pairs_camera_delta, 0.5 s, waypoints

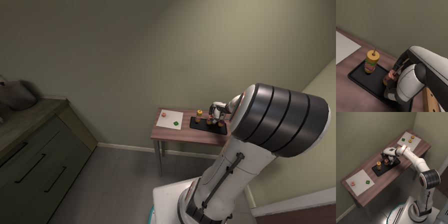R 311 51 823, -19 71 68, 12 -67 73, 13, tips 24 43 154, 25 91 155, 9 64 89, -14 60 80, -31 59 73. Base. Camera 683, 0 -73 -69

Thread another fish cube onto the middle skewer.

position x=-1 y=+4 z=+3 rotation rx=+0.2 ry=-0.3 rz=-0.7 grip=+4 thumb thumb_x=+0 thumb_y=-3 thumb_z=+0 index index_x=+0 index_y=+2 index_z=+0 middle middle_x=+0 middle_y=+0 middle_z=+0 ring ring_x=+0 ring_y=+0 ring_z=+0 little little_x=+1 little_y=-1 little_z=+1
